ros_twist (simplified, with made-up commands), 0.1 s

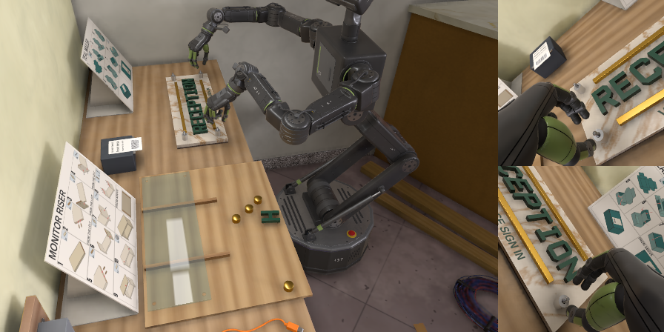R 541 -415 89, 2 0 -100, 88 48 2, 29, tips 15 25 124, 24 69 126, 6 69 125, -10 40 66, -21 39 60. L 535 56 92, 2 -1 -100, -100 1 -2, 29, tips 15 -25 124, 24 -68 125, 7 -69 126, -10 -40 66, -21 -39 59. Base. Camera 713 1366 984, -17 -74 -65, -98 21 1

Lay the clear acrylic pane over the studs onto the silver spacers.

right_twist: {linear: {x: -0.001, y: -0.003, z: 0.016}, angular: {x: 0.00, y: 0.00, z: 0.00}}
right_gripper: {position: 0.030}
right_thumb: {thumb_x: 0.000, thumb_y: 0.000, thumb_z: 0.000}
right_index: {index_x: 0.000, index_y: 0.000, index_z: 0.000}
right_middle: {middle_x: 0.000, middle_y: 0.000, middle_z: 0.000}
right_ring: {ring_x: 0.000, ring_y: 0.000, ring_z: 0.000}
right_little: {little_x: 0.000, little_y: 0.000, little_z: 0.000}
left_twist: {linear: {x: 0.002, y: 0.000, z: 0.015}, angular: {x: 0.00, y: 0.00, z: 0.00}}
left_gripper: {position: 0.030}
left_thumb: {thumb_x: 0.000, thumb_y: 0.000, thumb_z: 0.000}
left_index: {index_x: 0.000, index_y: 0.000, index_z: 0.000}
left_middle: {middle_x: 0.000, middle_y: 0.000, middle_z: 0.000}
left_ring: {ring_x: 0.000, ring_y: 0.000, ring_z: 0.000}
left_little: {little_x: 0.000, little_y: 0.000, little_z: 0.000}
cmd_vel: {linear: {x: 0.000, y: 0.000}, angular: {z: 0.00}}
